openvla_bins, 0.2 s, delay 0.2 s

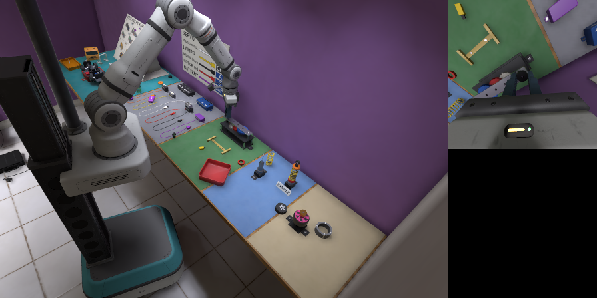R 19 -170 1311, -6 74 67, -18 -67 72, 23. Base. Camera 853, 7 -74 -67

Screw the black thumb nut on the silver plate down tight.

128 128 128 128 128 128 29 128 128 128
